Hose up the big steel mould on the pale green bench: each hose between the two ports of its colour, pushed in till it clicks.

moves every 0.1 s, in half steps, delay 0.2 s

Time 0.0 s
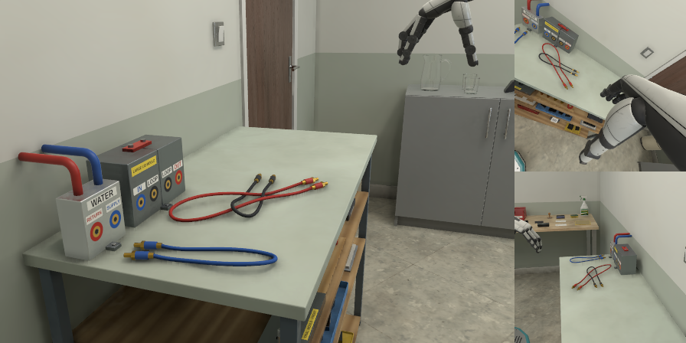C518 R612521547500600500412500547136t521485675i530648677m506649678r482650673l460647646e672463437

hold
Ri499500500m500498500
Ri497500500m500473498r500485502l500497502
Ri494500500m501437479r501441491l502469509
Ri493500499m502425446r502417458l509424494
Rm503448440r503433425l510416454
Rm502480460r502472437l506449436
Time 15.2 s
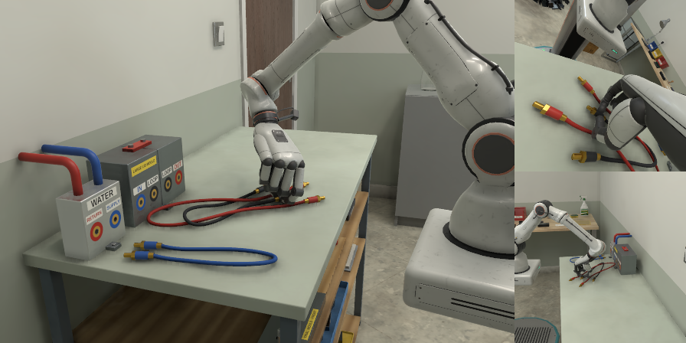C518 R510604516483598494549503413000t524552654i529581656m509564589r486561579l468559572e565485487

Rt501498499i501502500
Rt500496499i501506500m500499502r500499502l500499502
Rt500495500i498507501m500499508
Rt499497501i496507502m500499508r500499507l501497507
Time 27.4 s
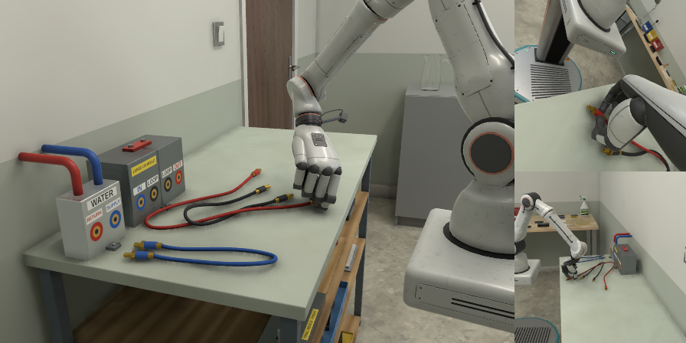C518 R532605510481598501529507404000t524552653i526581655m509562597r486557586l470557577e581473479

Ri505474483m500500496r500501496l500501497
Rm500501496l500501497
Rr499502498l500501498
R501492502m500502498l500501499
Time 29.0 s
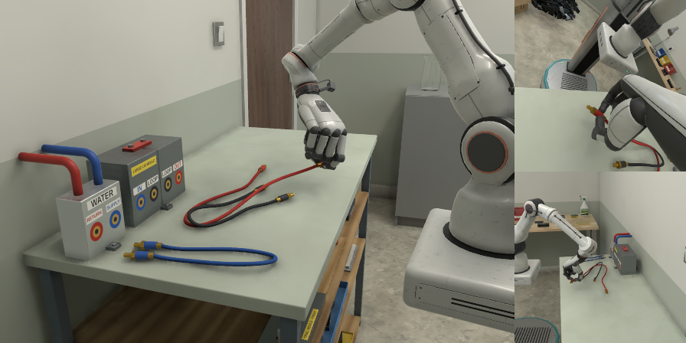C518 R541592549485599497555507417000t524552653i526580656m509564589r486561580l469559572e578483495

R497514599505470497500
R489524593505470497500
R487538579505472497500
R490544555504478499500
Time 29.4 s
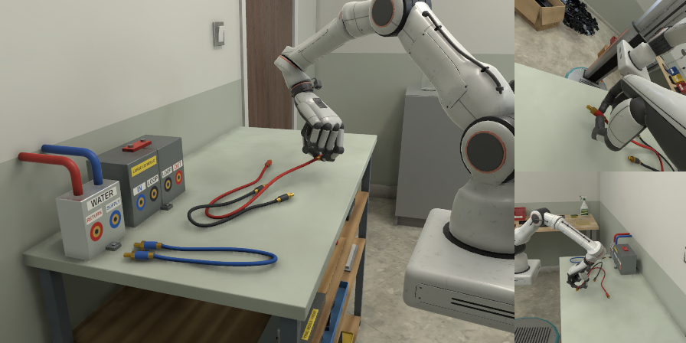C518 R541595569487599495572506431000t524552653i526580656m509564589r486561580l469559572e572497507

R493544531504488499500
R496530513
R498516506504498501500
R499504502
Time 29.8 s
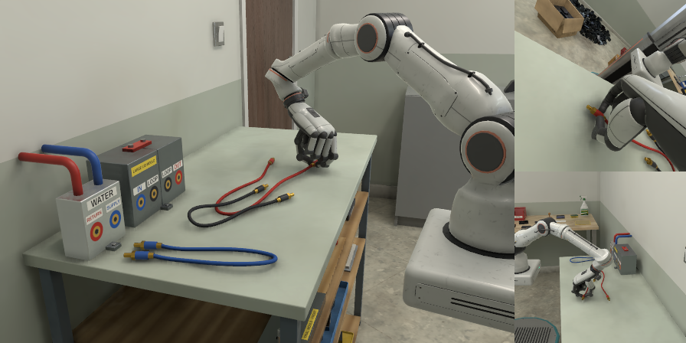C518 R539604578489599495579506439000t524552653i526580656m509564589r486561580l469559572e568508513

hold
R501498498502500501500
hold
Rt505524487i506475483
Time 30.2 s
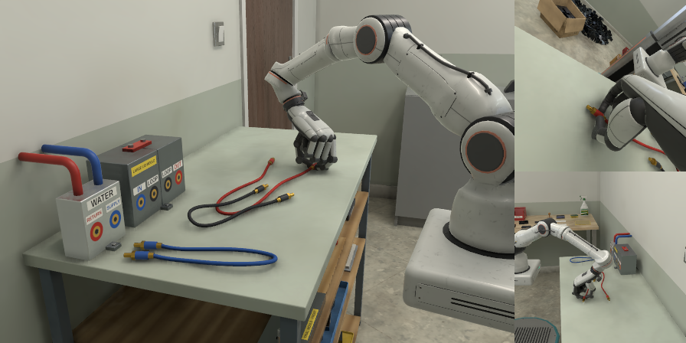C518 R539605578488599496579507439000t524552653i526580656m509564589r486561580l469559572e568507513

Rt502511495i502488494
Rt500499500i500499500
Ri500501500
Rt500499500i500502500
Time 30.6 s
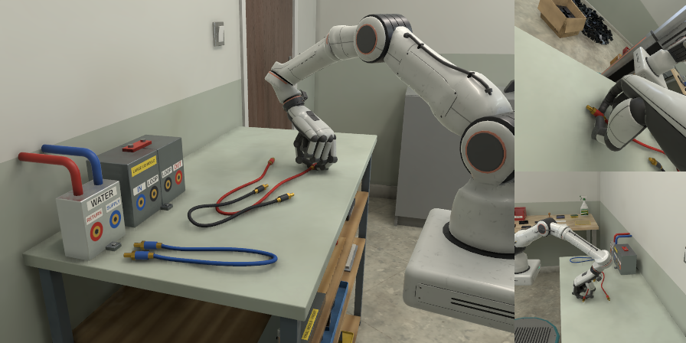C518 R539605578488599496579507439001t524550654i526581656m509564589r486561580l469559572e569507513

R501500498t500499500i500502500
Rt500497500i499503500
Rt501495500i499506500m500498507r500497504l501497504
Rt501495500i499507500m500499508r500498504l501496505
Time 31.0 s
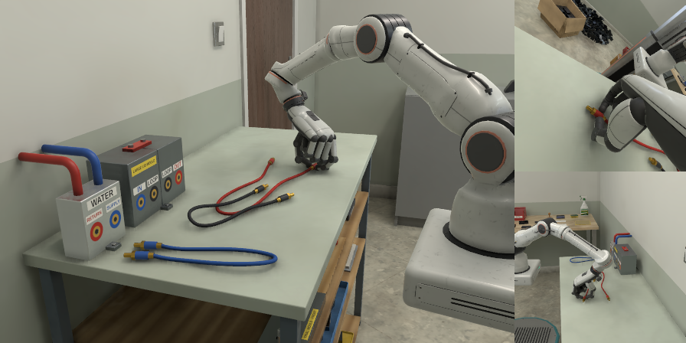C518 R539605578488599496579507439004t524548654i526583656m509564589r486561580l469559572e569507513

Rt500498501i499506501m500500508r500497509l501498508
Rt500500501m500500508l501499506
Rm500500503r500500505l501499504
Rt500501500m499500503r500500503l500500503
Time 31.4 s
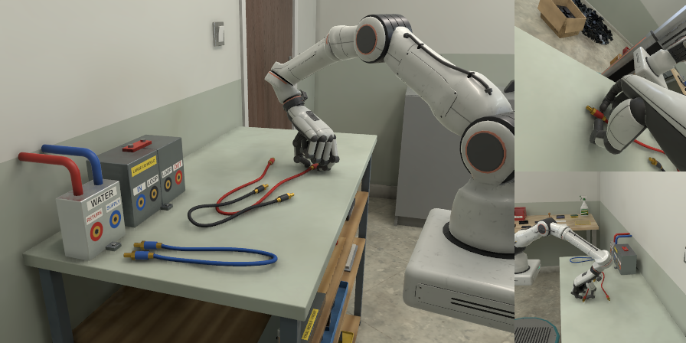C518 R539605578488599496579507439011t524544655i525589656m509563600r486557589l470556581e568507513

Rm499500503r500500503l500500502
Rm500500503r500500503l500500502
R501490496i500501502m500500503r500500502
R500478494m500500502
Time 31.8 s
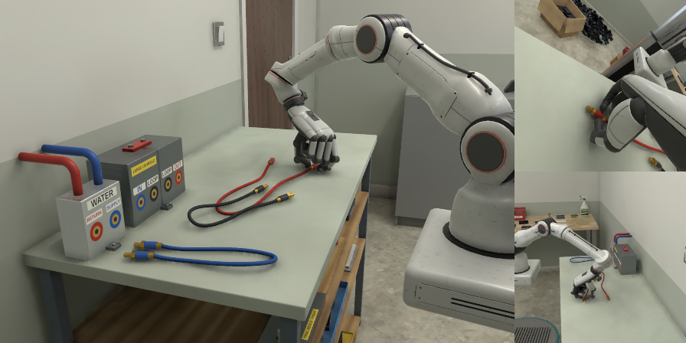C518 R539605578488599496579507439010t524545655i525590656m509562603r486557593l469555584e568507513

R491458487i500499500
R482442478502500499500i500497499
R465446458506498493500
R446462438509498490500
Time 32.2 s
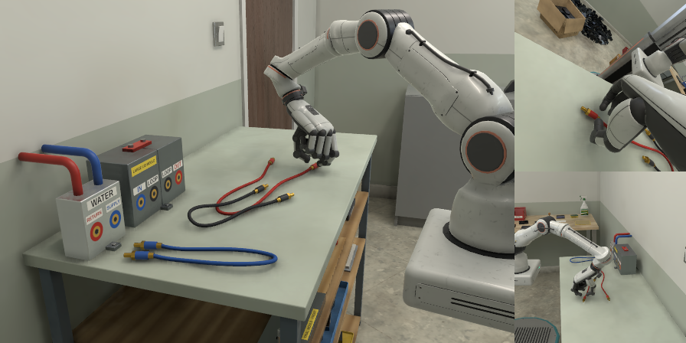C518 R537597576488599497579508439010t524545655i525590657m509562605r486557594l469555584e569503510

R431476425510498486500
R429480424510498486500
R431486425510498488500
R431490423510496488500
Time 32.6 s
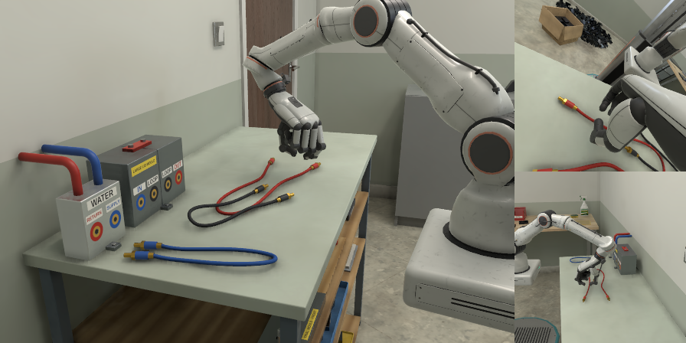C518 R524591562497600505581505441009t524545655i525589657m509562605r486557594l469555584e562497500

R430498421510496488500
R429504422510498488500
R429510422512498489500
R429512422512496489500
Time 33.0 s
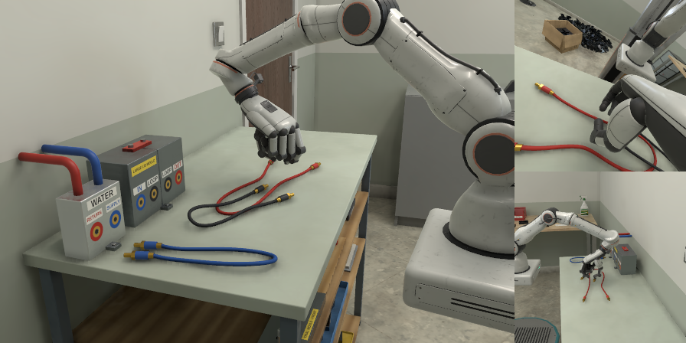C518 R509590546506599513582503443009t524545655i525589657m509562605r486557594l469555584e553497491

R437512431509496490500
R447512440508498494500
R462510459506498495500
R475506472503498497500
